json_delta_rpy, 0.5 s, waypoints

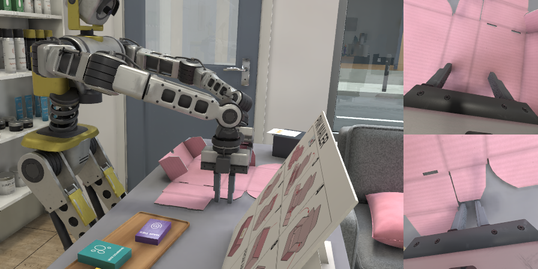R 566 -314 12, 0 0 -100, 100 2 0, 20. L 547 -96 18, -2 -53 -85, -100 3 0, 85. Base. Camera 705 -1183 392, -22 94 -25, 97 23 3

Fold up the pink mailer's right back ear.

{"right": {"position": {"x": 0.8, "y": 6.7, "z": -0.9}, "rotation": {"roll": -0.3, "pitch": -5.6, "yaw": 0.4}}, "left": {"position": {"x": -0.2, "y": -1.9, "z": -12.9}, "rotation": {"roll": 0.4, "pitch": 0.0, "yaw": -0.1}}, "base": {"forward": 0.0, "left": 0.1, "turn_left": 0.0}}
